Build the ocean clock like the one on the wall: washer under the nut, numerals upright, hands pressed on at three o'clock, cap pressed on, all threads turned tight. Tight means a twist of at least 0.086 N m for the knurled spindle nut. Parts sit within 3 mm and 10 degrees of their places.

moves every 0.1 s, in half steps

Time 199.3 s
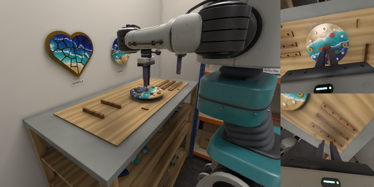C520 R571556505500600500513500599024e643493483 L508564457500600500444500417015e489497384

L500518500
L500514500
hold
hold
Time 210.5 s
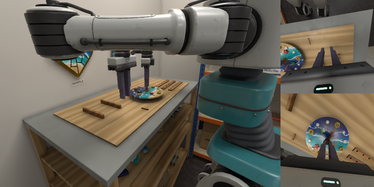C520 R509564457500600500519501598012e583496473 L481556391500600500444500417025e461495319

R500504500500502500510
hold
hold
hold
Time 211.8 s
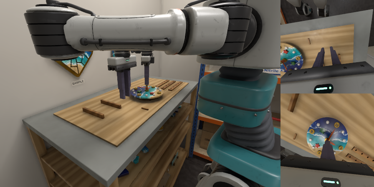C520 R509562457500600500519501598000e582495473 L481556391500600500444500417025e461495319

R500506500
R500512500
R500516500
R500518500
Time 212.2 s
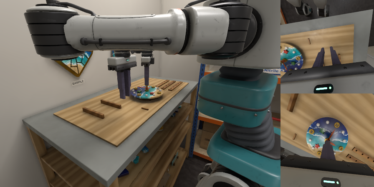C520 R509563457499600500519500598000e582495473 L481556391500600500444500417025e461495319

R500524500
R500530500
hold
R503530501
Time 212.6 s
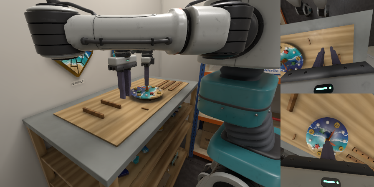C520 R508563457499600500519500598000e582495473 L481556391500600500444500417025e461495319

hold
hold
hold
R501518502
R501506502
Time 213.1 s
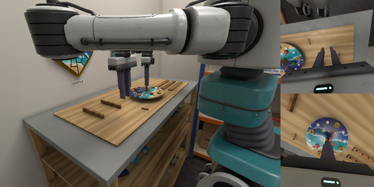C520 R509563457499600500519500598000e583496473 L481556391500600500444500417025e461495319

R500498500
R500492500500502500522
hold
hold
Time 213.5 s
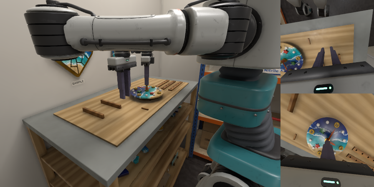C520 R509562457500600500520501598004e582495473 L481556391500600500444500417025e461495319

hold
hold
hold
hold
R500512500
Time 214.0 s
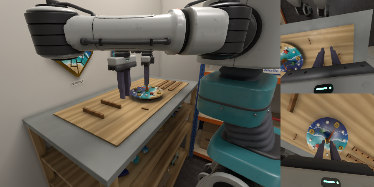C520 R509562457499600500520501598022e583495473 L481556391500600500444500417025e461495319

R500522500
R500518500
R500510500
hold
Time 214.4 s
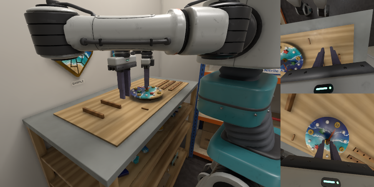C520 R509565457500600500520500598022e582497473 L481556391500600500444500417025e461495319

hold
R500500500500500500478
hold
hold
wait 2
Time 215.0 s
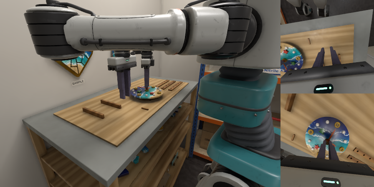C520 R509565457500600500520500598012e582497473 L481556391500600500444500417025e461495319

hold
hold
hold
R500498500
hold
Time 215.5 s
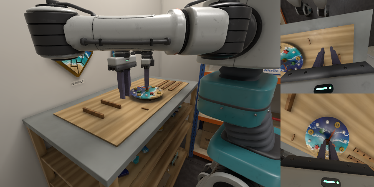C520 R509565457500600500520500598012e583497473 L481556391500600500444500417025e461495319

R500496500
hold
hold
R500496500500498500510
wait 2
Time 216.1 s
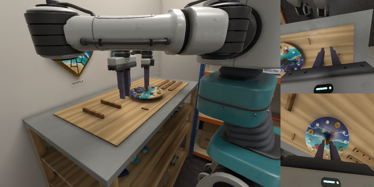C520 R509565457500600500519501598021e582496473 L481556391500600500444500417025e461495319

hold
R500496500
R500482500
R510460501
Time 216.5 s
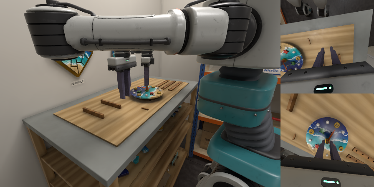C520 R509562457500600499519501598022e582495473 L481556391500600500444500417025e461495319

R526440506
R548432512500502500538
R573440516e564466533
R587448520e577470535
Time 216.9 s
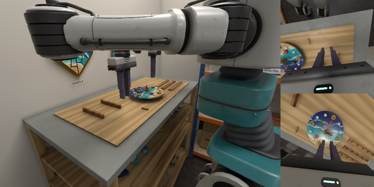C520 R518550459499600500520500598022e592489478 L481556391500600500444500417025e461495319

R591450520
R590452518
R591454520501500497500
R578474516
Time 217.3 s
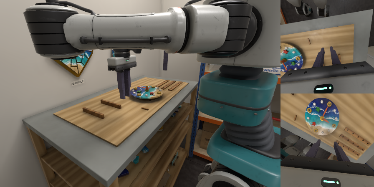C520 R540538464499600501520500598060e610484483 L481556391500600500444500417025e461495319

R551508510
R526526506
hold
hold
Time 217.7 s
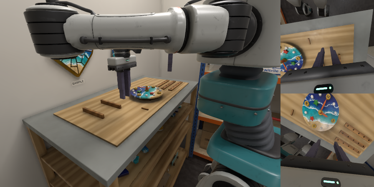C520 R545541465500600500520500598060e617486485 L481556391500600500444500417025e461495319

hold
R500500500
hold
hold
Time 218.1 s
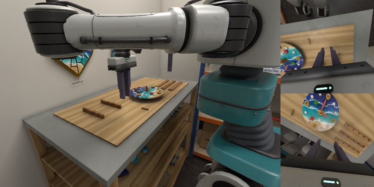C520 R545541465500600500520500598060e617486484 L481556391500600500444500417025e461495319

hold
hold
hold
hold
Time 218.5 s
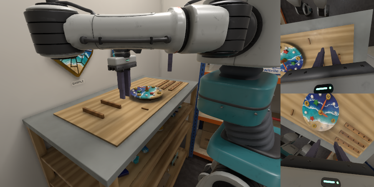C520 R545541465500600500520500598060e617486484 L481556391500600500444500417025e461495319

done
